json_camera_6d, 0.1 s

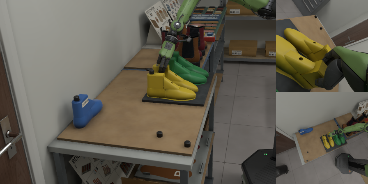R 125 -116 1754, -28 83 48, -28 41 -87, 34, tips 16 22 124, 23 71 125, 8 71 125, -10 43 56. Base. Camera 746, -7 -91 -41
{"arm": {"position": [0.125, -0.116, 1.754], "rotation": [0.917, 0.382, -0.115, -0.280, 0.410, -0.868], "gripper": 0.034, "thumb": [0.016, 0.022, 0.124], "index": [0.023, 0.071, 0.125], "middle": [0.008, 0.071, 0.125], "ring": [-0.010, 0.043, 0.056]}, "base": [0.000, 0.000, 0.000]}

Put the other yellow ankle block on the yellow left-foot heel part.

{"arm": {"position": [0.123, -0.116, 1.754], "rotation": [0.914, 0.387, -0.121, -0.287, 0.406, -0.868], "gripper": 0.019, "thumb": [0.019, 0.068, 0.103], "index": [0.020, 0.044, 0.116], "middle": [0.005, 0.048, 0.115], "ring": [-0.010, 0.043, 0.056]}, "base": [0.000, 0.000, 0.000]}
